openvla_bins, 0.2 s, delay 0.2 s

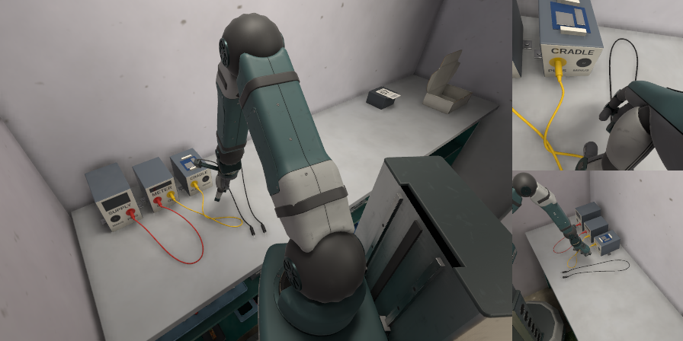R -125 92 927, -24 90 36, 10 -34 93, 23, tips 17 21 106, 16 73 108, 7 44 74. Base. Camera 758, 1 -75 -66

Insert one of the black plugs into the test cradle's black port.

141 136 124 151 105 89 63 128 128 128 128 128 128 128 128 128 128 128 128
